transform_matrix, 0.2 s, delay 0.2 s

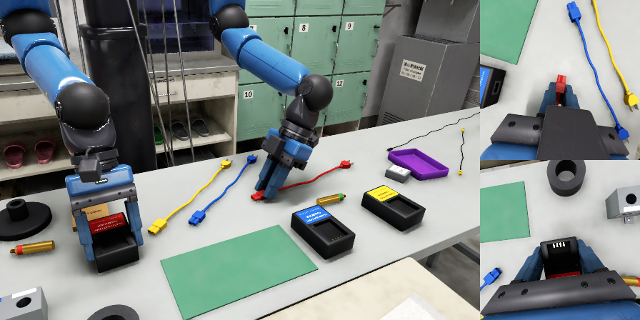R 464 -198 830, 40 -3 -91, -7 -100 0, 65. L 446 126 818, 0 -47 -88, -100 -1 0, 19. Base. Camera 927 -276 1225, -72 50 -48, 55 83 3
right matrix: 0.912 -0.072 0.405 0.464 -0.064 -0.997 -0.032 -0.198 0.406 0.003 -0.914 0.830; gripper: 0.065
left matrix: 0.005 -1.000 0.001 0.446 -0.884 -0.005 -0.467 0.126 0.467 0.001 -0.884 0.818; gripper: 0.019
base: 0.000 0.000 0.000

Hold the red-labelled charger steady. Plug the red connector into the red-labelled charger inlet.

right matrix: 0.911 -0.076 0.405 0.464 -0.068 -0.997 -0.034 -0.197 0.406 0.003 -0.914 0.838; gripper: 0.055
left matrix: 0.009 -1.000 0.003 0.446 -0.884 -0.009 -0.467 0.126 0.467 0.001 -0.884 0.826; gripper: 0.000
